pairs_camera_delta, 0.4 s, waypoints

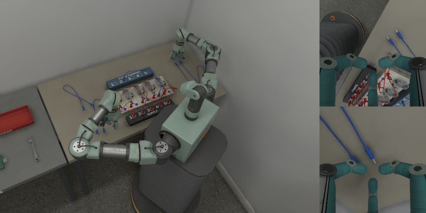R 124 -362 2097, -11 57 82, -86 -46 20, 24, tips 0 -20 133, 18 10 133, -17 10 132. L -262 96 1559, -12 56 82, -99 -7 -10, 24, tips 0 20 133, 17 -10 132, -17 -10 133. Base. Camera 1540, 11 -57 -81

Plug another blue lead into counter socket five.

R: position x=+7 y=+48 z=+31 rotation rx=-0.3 ry=-0.1 rz=+0.6 grip=-1 thumb thumb_x=+0 thumb_y=+0 thumb_z=+0 index index_x=+0 index_y=-1 index_z=+0 middle middle_x=+0 middle_y=+0 middle_z=+0 | L: position x=+0 y=+0 z=+0 grip=+1 thumb thumb_x=+0 thumb_y=+0 thumb_z=+0 index index_x=+0 index_y=+0 index_z=+1 middle middle_x=+0 middle_y=+0 middle_z=+0 | base forward=+0 left=+0 turn_left=+0.0
